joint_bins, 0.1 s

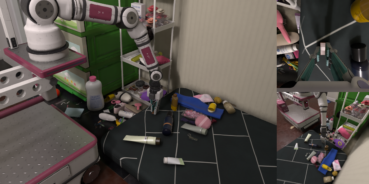R joints 11 99 -13 63 37 21 123, 870 -177 105, 0 0 -100, 22 -98 0, 15. Torso joints 66. Camera -72 -938 973, 62 59 -52, 69 -73 0

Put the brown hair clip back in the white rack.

127 115 134 148 127 118 119 20 128
